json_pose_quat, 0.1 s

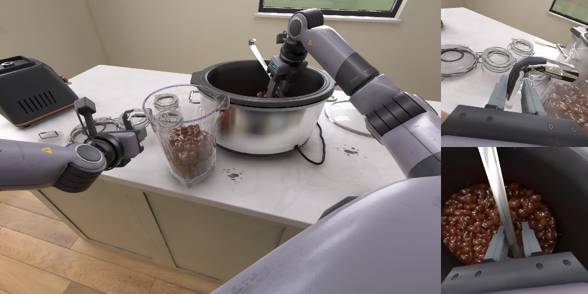R 553 -488 143, 27 -4 -96, -16 -99 -1, 30. L 588 -52 130, 79 -48 -38, -49 -87 8, 29. Camera 131 -42 439, 65 -37 -67, -50 -87 0
{"right": {"position": [0.553, -0.488, 0.143], "rotation": [0.007, 0.987, -0.079, 0.140], "gripper": 0.030}, "left": {"position": [0.588, -0.052, 0.130], "rotation": [0.172, 0.809, -0.188, 0.530], "gripper": 0.029}}

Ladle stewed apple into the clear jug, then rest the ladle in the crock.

{"right": {"position": [0.546, -0.487, 0.142], "rotation": [0.003, 0.995, -0.080, 0.060]}, "left": {"position": [0.588, -0.050, 0.129], "rotation": [0.175, 0.809, -0.189, 0.529], "gripper": 0.000}}
